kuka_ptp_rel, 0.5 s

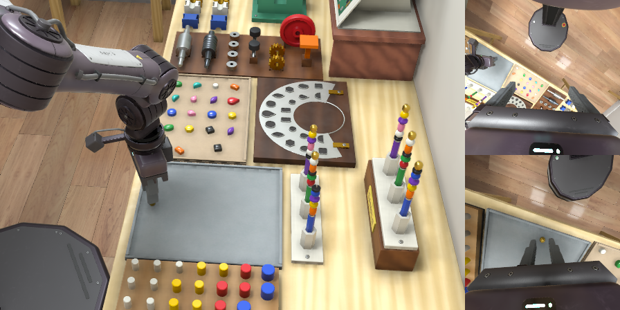R joints 87 82 -126 116 -54 -16 123, 310 -367 39, 0 0 -100, 8 100 0, 25. L joints 155 7 -109 116 -46 53 -150, 304 -52 413, 0 0 -100, 0 100 0, 110. Torso joints 856. Base. Camera 85 -1170 922, 32 65 -69, 90 -43 2

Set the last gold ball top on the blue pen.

R: PTP_REL {A1 -6.37, A2 -2.47, A3 2.55, A4 -3.17, A5 3.96, A6 -0.53, A7 -1.11}
L: PTP_REL {A1 0.06, A2 0.06, A3 0.09, A4 0.08, A5 -0.02, A6 0.03, A7 0.07}
